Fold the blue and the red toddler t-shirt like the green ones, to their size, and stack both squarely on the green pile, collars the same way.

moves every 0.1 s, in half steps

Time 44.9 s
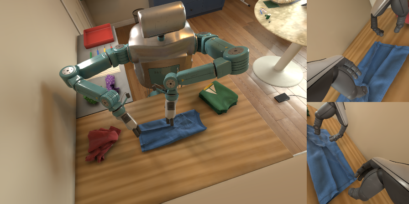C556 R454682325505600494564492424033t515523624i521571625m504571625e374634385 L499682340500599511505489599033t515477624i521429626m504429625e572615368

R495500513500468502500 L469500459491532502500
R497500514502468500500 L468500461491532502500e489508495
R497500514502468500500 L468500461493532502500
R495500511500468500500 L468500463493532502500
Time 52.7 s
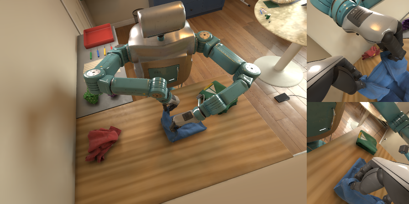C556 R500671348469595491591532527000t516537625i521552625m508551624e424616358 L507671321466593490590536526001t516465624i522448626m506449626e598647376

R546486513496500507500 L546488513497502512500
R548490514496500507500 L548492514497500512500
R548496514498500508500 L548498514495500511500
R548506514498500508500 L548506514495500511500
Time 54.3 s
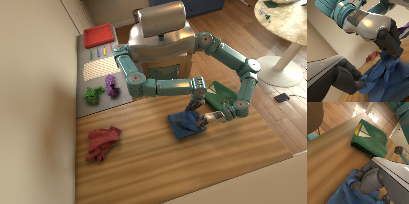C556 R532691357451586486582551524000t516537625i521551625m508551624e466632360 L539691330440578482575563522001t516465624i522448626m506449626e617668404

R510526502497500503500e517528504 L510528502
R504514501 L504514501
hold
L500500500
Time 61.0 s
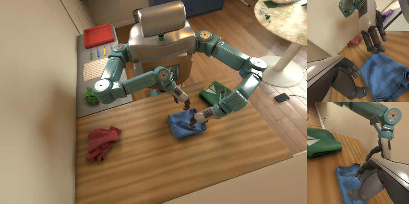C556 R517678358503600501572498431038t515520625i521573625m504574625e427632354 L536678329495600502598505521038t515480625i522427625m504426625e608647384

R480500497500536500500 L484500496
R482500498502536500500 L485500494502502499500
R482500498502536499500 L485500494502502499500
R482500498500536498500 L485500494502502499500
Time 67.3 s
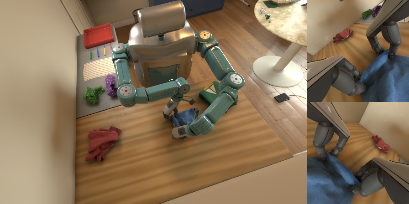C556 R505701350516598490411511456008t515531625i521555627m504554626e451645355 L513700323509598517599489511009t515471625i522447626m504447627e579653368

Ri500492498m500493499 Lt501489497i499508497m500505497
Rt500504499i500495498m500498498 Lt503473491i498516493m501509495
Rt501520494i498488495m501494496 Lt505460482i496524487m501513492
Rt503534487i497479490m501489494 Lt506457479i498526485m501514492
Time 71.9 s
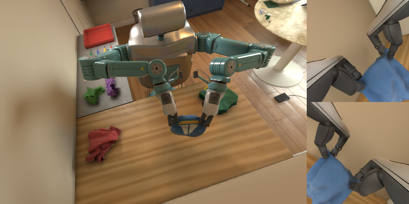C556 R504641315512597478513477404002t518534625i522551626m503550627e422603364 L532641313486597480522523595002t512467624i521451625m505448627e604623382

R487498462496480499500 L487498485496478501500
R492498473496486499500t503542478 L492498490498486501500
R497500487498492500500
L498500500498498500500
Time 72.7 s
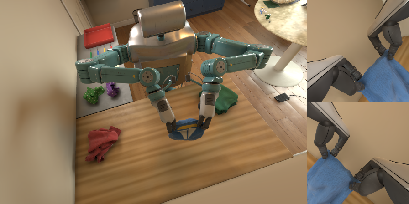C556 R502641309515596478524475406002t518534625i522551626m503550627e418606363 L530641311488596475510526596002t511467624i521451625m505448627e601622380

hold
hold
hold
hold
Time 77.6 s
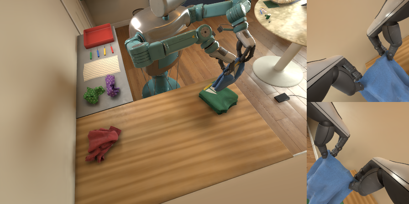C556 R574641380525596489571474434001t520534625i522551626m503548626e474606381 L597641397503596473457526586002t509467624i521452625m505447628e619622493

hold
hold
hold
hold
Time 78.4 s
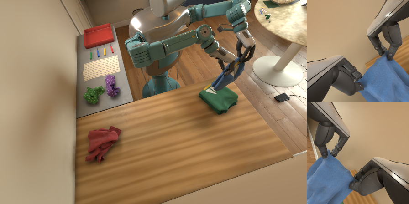C556 R574641380525596489571474434001t520534625i522551626m503548626e474606381 L597641397503596473457526586002t509467624i521452625m505447628e619622493

hold
hold
hold
hold
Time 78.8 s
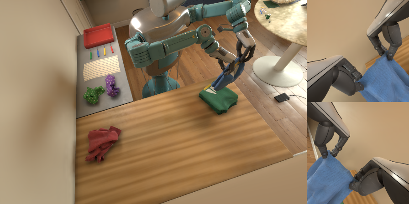C556 R574641380525596489571474434001t520534625i522551626m503548626e474606381 L597641397503596473457526586002t509467624i521452625m505447628e619622493

hold
hold
hold
hold
R501500486497500497500 L501500486497500497500
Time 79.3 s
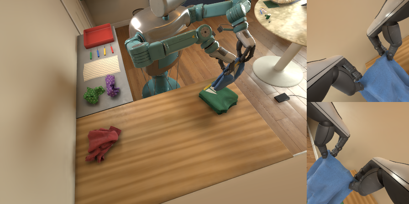C556 R574641380525596489571474434001t520534625i522551626m503548626e474606381 L597641397503596473457526586002t509467624i521452625m505447628e619622493

R505500470491500494500 L505500470491500494500
R507502454486500488500 L507502456486500488500
R509504447483498486500 L509504449483500486500
R510506445483498486500 L510504445483500486500
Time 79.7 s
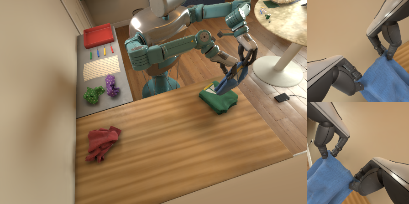C556 R576641371532593481569464437001t520534625i522551626m503549626e472609378 L598641388510593465459536584002t509466624i521452625m505447628e618624489

R511506445482500487500 L513506446482500487500
R513506448481500485500e492518490 L514506450481500487500
R516508450481498485500 L516510452479500485500e494516482
R522514452479500485500 L522516452478500482500
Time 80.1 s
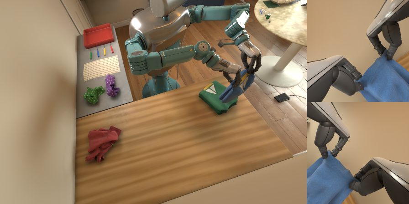C556 R579643359541586469565449444001t520535625i522552626m503549626e471613376 L601643376519586453463551578002t509466624i521452625m505446628e616627483

R528522453478500482500 L528522453478500482500
R529534464478500482500 L532534463477500484500
R523540475478500482500 L524542477477500484500
R502544500481500485500 L504546501481500485500m501520488
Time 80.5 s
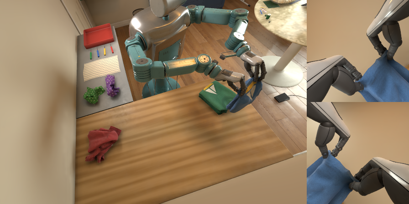C556 R585649351550575456558433453000t521535625i522552626m503549626e473623374 L607648368529574440470567568001t509466624i521452625m505446628e616636481

R485548521484500488500 L485548521484500488500
R473540533490500491500 L473540533490500491500
R470530538493500494500e481522493 L470532538493500494500t511458479e509526523
R467524541495500495500e483512496 L467526541495500497500e509518521
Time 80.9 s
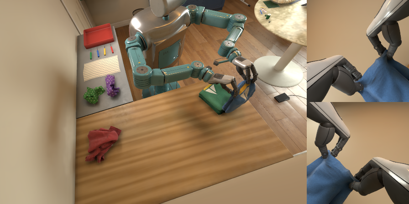C556 R581657357555567450553426459000t521535625i522552626m503549626e470632372 L603657374533567434475574562001t509466624i521452625m502446628e618645485

R465526543497500497500 L466526545497500497500e507518520
R465528541 L467528543e506520518
R470526540 L470526540e504518516
R476522531 L476522531e501516511
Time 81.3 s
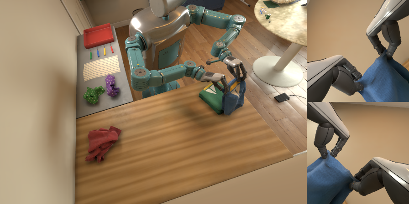C556 R574662366556565449552425460000t521535625i522552626m503549626e468635371 L596662383534565433476575561001t509466624i521452625m502446628e619649489

R483516520 L485516521e500512508
R491508510 L493508511e501506504
R497504503 Le501500502
hold
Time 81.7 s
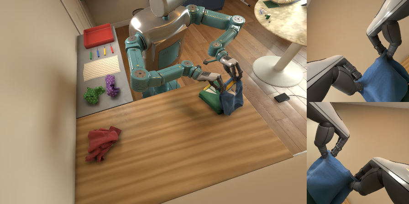C556 R571665369556566449552425460000t521535625i522552626m503549626e467636371 L594664386534566433476575561001t509466624i521452625m502446628e619651490

hold
hold
hold
hold
R494502509 L494504509
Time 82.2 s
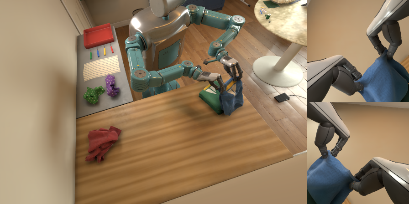C556 R571665369556566449552425460000t521535625i522552626m503549626e467636371 L594664386534566433476575561001t509466624i521452625m502446628e619651490

R488508516 L487510518
R480516524 L482518524
R477522527 L477522527
R476526529 L476524529
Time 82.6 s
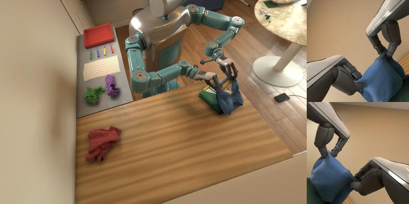C556 R567668374556566449552425460000t521535625i522552626m503549626e466638371 L590668391534566433476575561001t509466624i521452625m502446628e619653491

R476526529 L478526530e500514508
R479528528 L479528528e499514506
R479532526 L479532526e499520506
R480534524e506518501 L481534526e496524507
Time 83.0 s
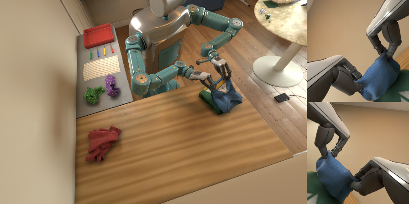C556 R563674379556566449552425460000t521535625i522552626m503549626e466643371 L586674396534566433476575561001t509466624i521452625m502446628e619657493

R482534524 L482536524e496524507
R482536524 L482534522e494522507
R482538522 L482536522e494524507
R485538521 L485536521e494524507
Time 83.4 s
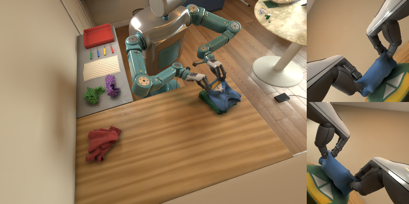C556 R559682385556566449552425460000t521535625i522552626m503549626e467647371 L581682402534566433476575561001t509466624i521452625m502446628e618662494

R485536519 L485538519e494524507
R488528514 L488530516e495520505
R491520510 L491522510e495514503
R497512505 L497512505
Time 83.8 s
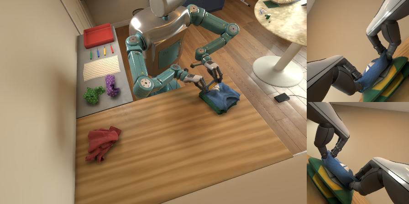C556 R557688388556566449552425460000t521535625i522552626m503549626e468652372 L579688405534566433476575561001t509466624i521452625m502446628e617666495

hold
hold
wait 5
R496504501498500500500 L497504503498500500500
R493508504 L493508504
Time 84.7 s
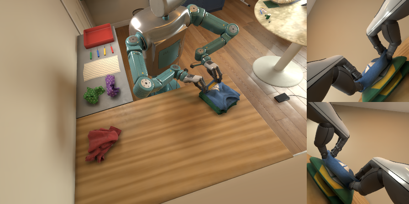C556 R557688388556565449552424461000t521535625i522552626m503549626e468653372 L579688405534565432476576561001t509466624i521452625m502446628e616667495

R490510506499500498500 L490510506496500499500
R490510506497500497500 L490510506497500497500
R490510506 L490510506
R493510504498500500500 L492510506499500498500
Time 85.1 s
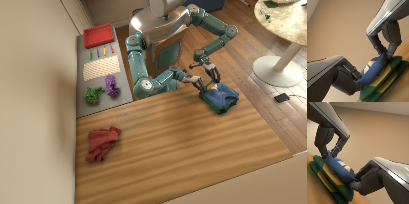C556 R555690389557563448551423462000t521536625i522553626m503549626e468655373 L577690406536563431477577559001t509466624i521452625m502446628e615669495

R493508502 L495508505
R498506501500500500500
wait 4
Rt501540479 Lt511460480
Rt499534483i497475487m502490493 Lt510465484i497521489m503516491
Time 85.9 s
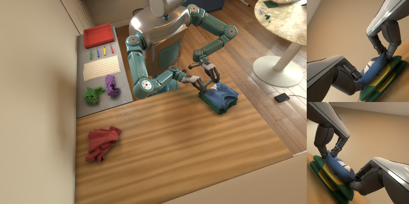C556 R554690390558563447550422462000t521536625i522553626m503549626e468656373 L577690407536562431477578558001t509466624i521452625m502446628e615670495

Rt496515494i499493496m501504498 Lt508484494i499500499m502501496
Rt495495499i500510499m501514500 Lt507503499i500485500m501487499
Rt494489500i500516500m501517500 L500502500t506509501i500482501m501486499
Rt494487500i499513498m501515499 Lt505512501i500483499m502488498
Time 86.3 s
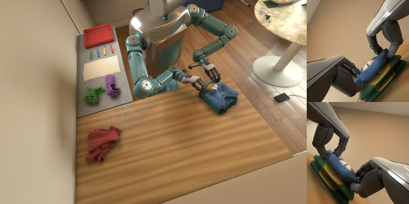C556 R554690390558563448550422462016t517533623i522566626m504564626e468656373 L577690407536563431477578559017t514467623i521436626m503434627e615670495

Rt496487501m500508499 Lt503513502m502494498
Rt497488501i500501499m500502500 Lt502512501i500498499m501499499
Rt497488502i500499501 Lt501511501m500501500
Rt498489502 Li500499500m499500500
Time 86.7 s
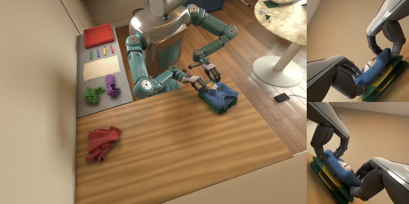C556 R554690390558563448550422462026t514527623i521569625m504569625e468656373 L577690407536563431477578559027t517473623i521431625m504431625e615670495

R499502498t498489502m500499500 L500502498t499497500i500501500m500501500
Lt499487498i500506499m500503499
Rt499490502 Lt500478494i499513497m500506498
R500504500 Lt501479493i499513496m500506498
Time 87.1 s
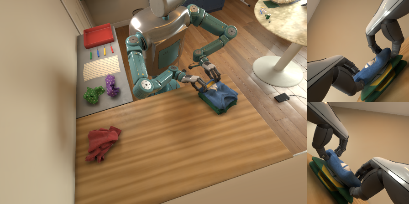C556 R554690390558563448550422462027t514526624i521568626m504568625e467655373 L577690407536563431477578559007t516459620i521438623m504435624e615670495

L500498500t501490497i500506498
R500504498 Lt500499500i500502500m500501500
L500498500t500502502i500500501m500500501
Rt500490501 Lt499504502i500499501
Lt499504502
Li500499500
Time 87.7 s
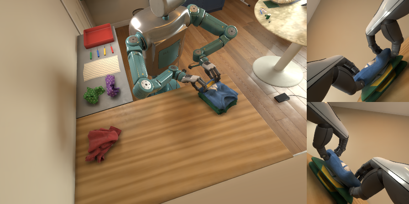C556 R554689390558563448550422462027t515526624i521568626m504568625e467655373 L577690407536563431477578559011t516463623i521437624m504436624e615670495

L500500498t500502501
Lt500502501m500500501
Li500499501
Lt500501500
Lm500501500
hold
Rt500491501
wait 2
R494504509 L494500507
R486504517501500502500 L488500516501500502500
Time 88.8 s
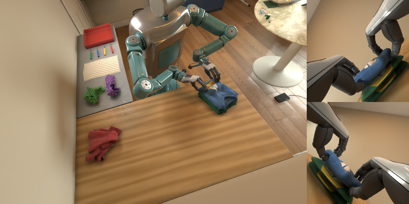C556 R554689390557563447550422462027t515526624i521568626m504568625e467655373 L576690407536563431477578559015t515466624i521435625m504437625e615670495

R482502524503500503500e504504501 L482498524503500503500e500500500
R479500526507500506500e506500501 L479496526505500503500
R482490524512500509500t500504500e502492499 L482490522512500509500
R485486521518500513500t500507499e497486497 L485486519517500514500
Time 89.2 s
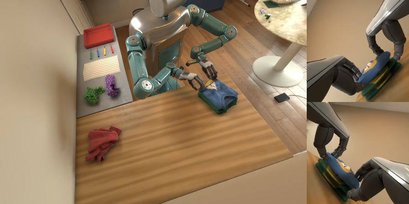C556 R550689395555568451554427458035t515518625i521568626m504568625e468655373 L572689412533568434474574563015t515466624i521435625m504437625e615670495

R490480514519500515500t500507499e493476494 L490480514521500515500t500506501m500498500
R494476507520500517500 L494476507522500518500t500508501i500497500m500495500
R500470500520500517500 L498470500520500517500m500496500
R502466499520500517500 L500466498521500515500t500504500
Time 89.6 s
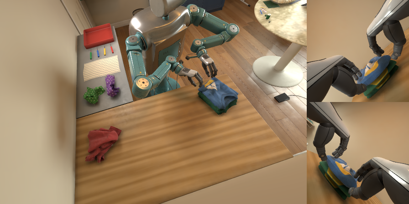C556 R548685398546580462561440448028t515525625i521568626m504568625e466650372 L570685415524580445466560573024t515472625i521433625m504433625e616665493

R503460495521500515500 L505460495521500515500
R504456493521500515500e487450495 L506458493521500515500
R504462493518500513500 L504464493517500514500
R505472497512500509500 L503472495512500509500
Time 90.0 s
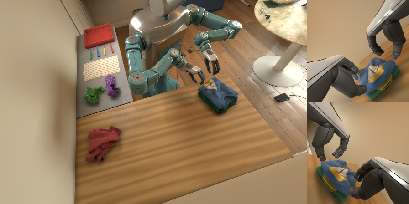C556 R549676397537589474567455441028t515525625i521568626m504568625e464640371 L571677414515589458461545580026t515474625i521432625m504432625e617658490

R503488497 L502486499
hold
R500500500 L500500500
hold
Rt501501500
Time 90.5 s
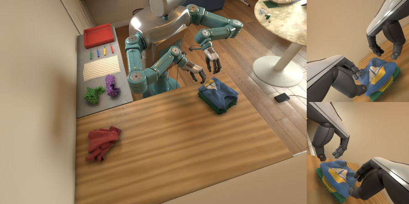C556 R549675397535591476567458439028t515525625i521568626m504568625e463639370 L571675414514591460460542582026t515474625i521432625m504432625e617656489

Rt515506500i501512501m500505502
Rt539524492i503539496m500524504
Rt549543477i504556486m500555497
Rt535556462i504555475m500567484
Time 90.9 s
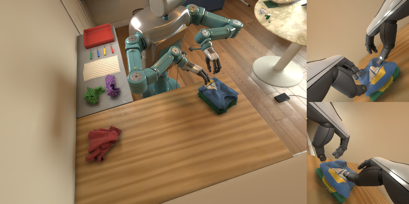C556 R549675397535591476567458439042t562555612i524616619m504608628e464639370 L571675414514591460460542582026t515474625i521432625m504432625e618656489

Rt503558456i503532481m500552479
Rt492537469i501515488
Rt486518487i501508492m500511491
Rt492505499i501506493m500508491
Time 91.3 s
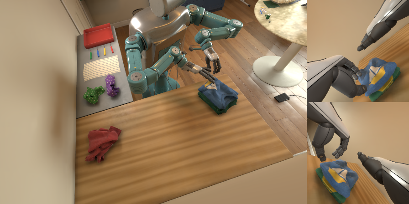C556 R549675397535591476567458439027t559602574i526641600m504648608e464639370 L571675414514591460460542582026t515474625i521432625m504432625e618656489

Rt495502501 L502500500
R503500497i500502498 L514496503503500503500
R506502493500502502500t498501499 L529494509505500503500
R509502490498504501500 L544490513508500502500e521476542
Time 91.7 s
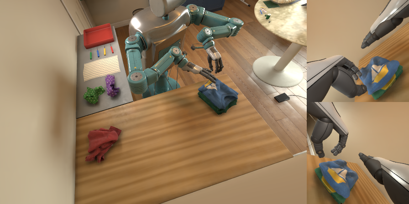C556 R549675396535591476567458439030t556604575i527644597m504653602e464639371 L574674414512592462460540582026t515474625i521432625m504432625e619656492

R513504489496506499500 L552488515510498502500
R515506489496506499500 L556486516512498503500
R517510490496506501500 L554488515514500503500
R517512490496506501500 L550488514512500503500
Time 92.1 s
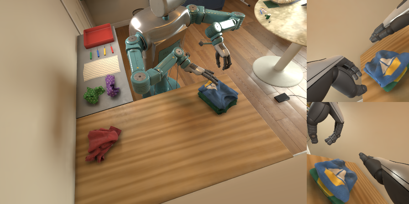C556 R553677393533590472565456437029t555604574i527644597m504653602e467640371 L587671418511595471458531586026t515474625i521432625m504432625e623650502

R519514490496506499500 L548486514511498505500
R521514491496506499500 L546486513511498505500
R523516491496506499500e523502506 L545488511512500503500
R523518491498506500500 L543488511512500503500
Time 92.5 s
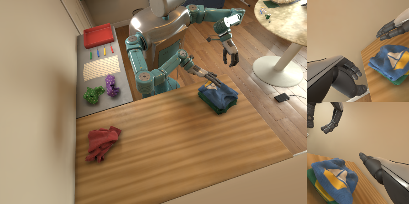C556 R557680391532589468562454436029t555604574i527644597m504653602e472642372 L596669421508597479457523588026t515474625i521432625m504432625e625647509

R523518491498506500500 L539488510512498503500
R523522491496506499500 L537490509508498502500
R526524494496506499500 L535490507506500501500
R532530496498508500500 L534488504
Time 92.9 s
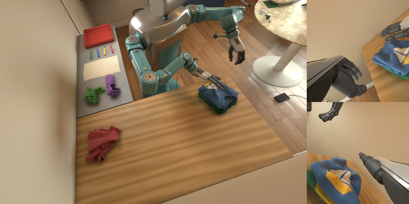C556 R563684389531588465558453434029t555604574i527644597m504653602e477644374 L604667423507599485456517588026t515474625i521432625m504432625e625645513

R538538495499508498500 L533488502
R538544495497508497500 L530488497
R532546497497506497500e533526518 L528488497
R519548498499506498500e523524514 L523488497e501488506
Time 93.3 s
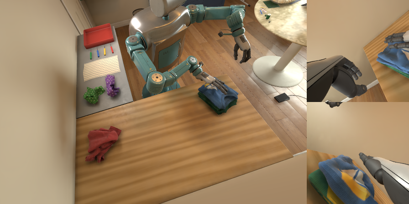C556 R570694388530587461554451431029t555604574i527644597m504653602e485650378 L610664422507599485456517588026t515474625i521432625m504432625e625644515

R508550500e514526512 L519490498
R504550501e506528510 L515490498
R502550500e502528509 L513492497
R500540500e501522506 L509494498
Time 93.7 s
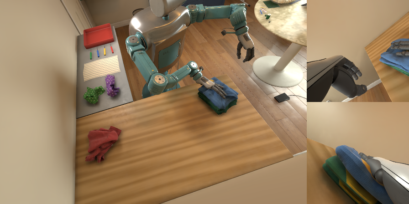C556 R571704388530587461553451431029t555604574i527644597m504653602e487656380 L613662422507599485456517588026t515474625i521432625m504432625e625642516

R498528500 L504498499
R498514500
L500500500
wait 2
R500506500t501500501
